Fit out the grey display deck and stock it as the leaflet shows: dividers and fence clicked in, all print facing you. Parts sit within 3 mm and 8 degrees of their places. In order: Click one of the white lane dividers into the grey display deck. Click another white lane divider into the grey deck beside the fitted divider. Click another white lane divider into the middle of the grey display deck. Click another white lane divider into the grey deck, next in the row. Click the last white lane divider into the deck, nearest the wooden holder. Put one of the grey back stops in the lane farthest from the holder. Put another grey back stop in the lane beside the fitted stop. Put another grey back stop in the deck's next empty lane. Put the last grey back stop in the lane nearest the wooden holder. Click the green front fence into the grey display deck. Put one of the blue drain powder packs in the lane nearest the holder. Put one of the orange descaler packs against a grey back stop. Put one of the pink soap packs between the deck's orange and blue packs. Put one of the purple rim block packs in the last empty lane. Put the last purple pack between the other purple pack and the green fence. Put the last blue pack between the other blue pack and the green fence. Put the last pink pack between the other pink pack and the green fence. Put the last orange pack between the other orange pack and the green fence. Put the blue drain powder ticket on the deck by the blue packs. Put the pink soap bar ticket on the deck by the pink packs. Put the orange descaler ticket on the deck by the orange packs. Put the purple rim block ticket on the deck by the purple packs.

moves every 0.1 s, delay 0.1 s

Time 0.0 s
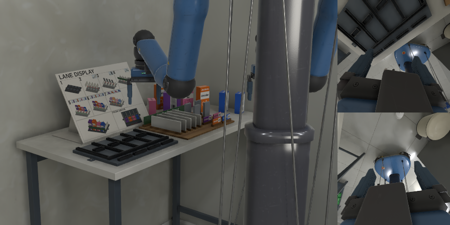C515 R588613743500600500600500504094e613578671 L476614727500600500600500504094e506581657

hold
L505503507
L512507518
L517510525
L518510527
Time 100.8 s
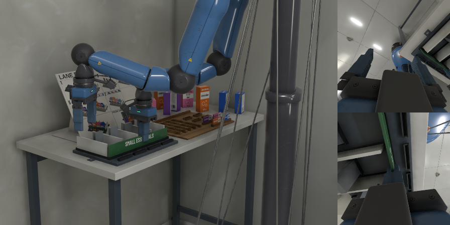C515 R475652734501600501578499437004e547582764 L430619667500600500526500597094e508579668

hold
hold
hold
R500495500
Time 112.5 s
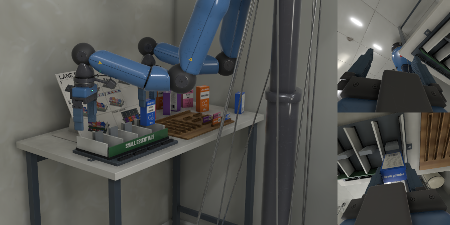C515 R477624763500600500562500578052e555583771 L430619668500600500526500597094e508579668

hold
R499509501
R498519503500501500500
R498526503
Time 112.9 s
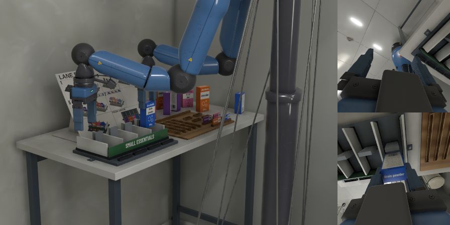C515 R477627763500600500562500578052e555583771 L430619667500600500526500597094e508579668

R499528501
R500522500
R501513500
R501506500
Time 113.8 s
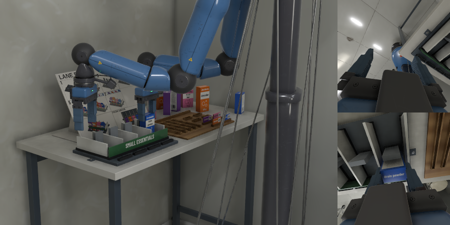C515 R476639764500600500563500578052e556583771 L430619667500600500526500597094e508579668

hold
R501493500
R501481500
R500475503
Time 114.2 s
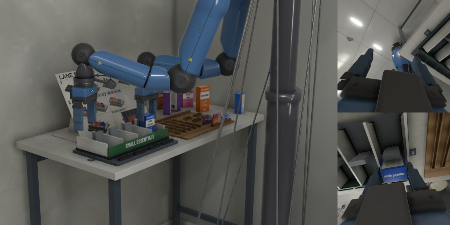C515 R477638764500600500563500578060e556583771 L430619667500600500526500597094e508579668

R500477508
R501481519501501500500
R503485533502502501500
R505489545502503501500
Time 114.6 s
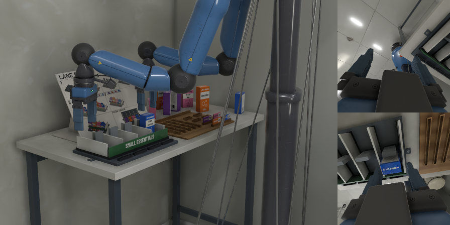C515 R477628768499600501563500577060e556583771 L430619667500600500526500597094e508579668

R506492554502503501500
R506493558503503502516
R506494559503503502500
R505495559503503502500
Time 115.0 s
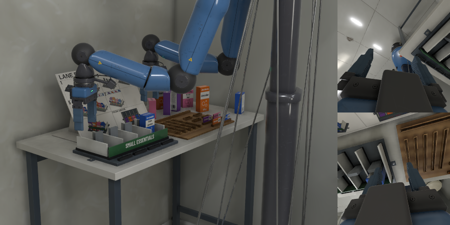C515 R479624791497600503567500574060e557583774 L430619667500600500526500597094e508579668

R505496559503503502500
R505497559504503501500
R505497560504504501500
R506497560503504502500
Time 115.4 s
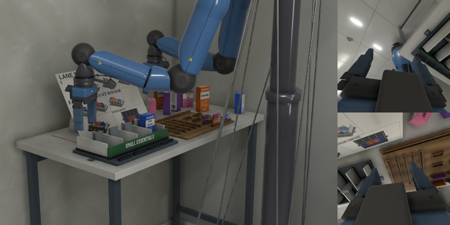C515 R481622820494600508571498571076e552582780 L430619667500600500526500597094e508579668

R506497560503503502500
R505497560503503502500
R505497560503503502500
R505497560503503502500
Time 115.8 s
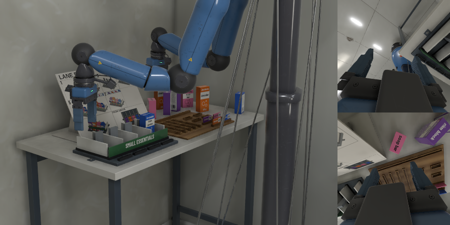C515 R484621847492599511575499567076e546580790 L430619667500600500526500597094e508579668

R505498560503503502500
R505499560503503502500
R505499560503503503500
R505500558503503503500
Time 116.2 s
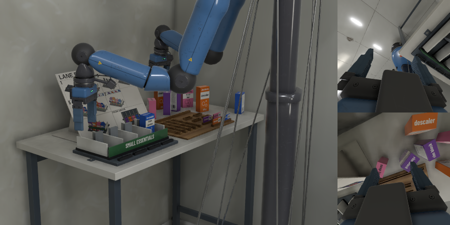C515 R486620874489598515577499563076e541574805 L430619667500600500526500597094e508579668

R505503555503503502500
R504506546503503502500
R503510532
R501511518501501501500
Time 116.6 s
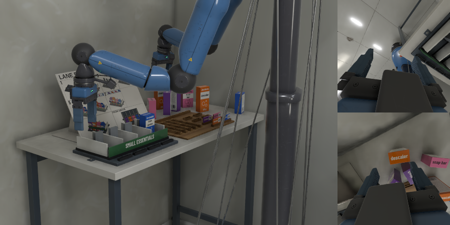C515 R488622894487597518580500560076e538568815 L430619668500600500526500597094e508579668

R499509508
R500506502
R500502500
hold
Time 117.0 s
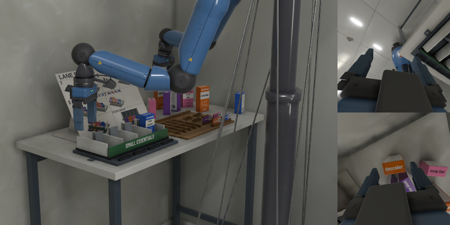C515 R488626899486597519580500559076e537565819 L430619668500600500526500597094e508579668

hold
R499513500
R499524501
R499520501
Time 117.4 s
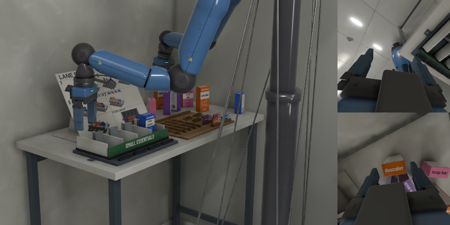C515 R488630899486597519581500559076e537565819 L430619667500600500526500597094e508579668

R500512500501500500472
hold
hold
R500499500
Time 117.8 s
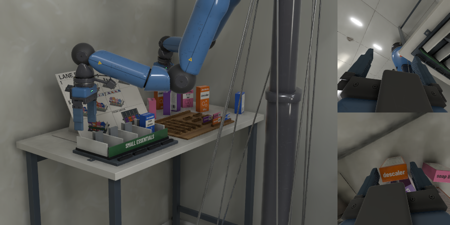C515 R488635899486597520580499559068e537564820 L430619668500600500526500597094e508579668

hold
hold
R500499500
R500490500
R500479499
